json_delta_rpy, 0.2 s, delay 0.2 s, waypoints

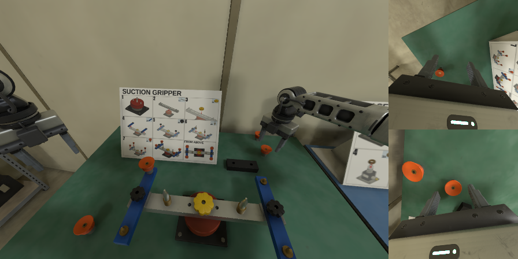R 554 -271 71, 0 0 -100, -80 -60 0, 68. L 329 410 172, 0 0 -100, 82 -57 0, 68. Base. Head 5 38. Camera 126 8 454, 79 7 -61, 9 -100 0

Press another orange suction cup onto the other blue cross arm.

{"right": {"position": {"x": 0.0, "y": 0.9, "z": -18.5}, "rotation": {"roll": 0.0, "pitch": -0.3, "yaw": -0.1}}, "left": {"position": {"x": -0.1, "y": 0.2, "z": 0.0}}, "base": {"forward": -0.1, "left": 0.0, "turn_left": 0.0}}
